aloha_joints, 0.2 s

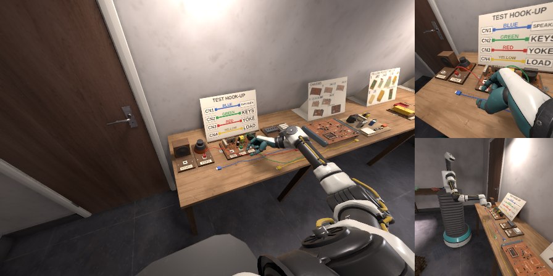R joints 10 57 79 104 -63 -6, 466 -432 126, -2 71 -70, 100 3 1, 12, tips 15 27 125, 15 66 125, 6 43 74, -10 40 66, -22 39 60. Torso joints 387. Base. Head -20 42. Camera 76 -48 694, 69 -24 -68, -34 -94 -1
[0.181, 0.990, 1.381, 1.819, -1.100, -0.108, 0.12, 0.015, 0.027, 0.125, 0.015, 0.066, 0.125, 0.006, 0.043, 0.074, -0.010, 0.040, 0.066, -0.022, 0.039, 0.060, 0.387, 0.000, 0.000, 0.000, -0.348, 0.734]

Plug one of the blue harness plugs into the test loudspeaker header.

[0.174, 0.993, 1.399, 1.815, -1.092, -0.095, 0.12, 0.015, 0.028, 0.125, 0.015, 0.065, 0.125, 0.006, 0.043, 0.074, -0.010, 0.040, 0.066, -0.021, 0.039, 0.060, 0.387, 0.006, 0.038, 0.000, -0.347, 0.733]
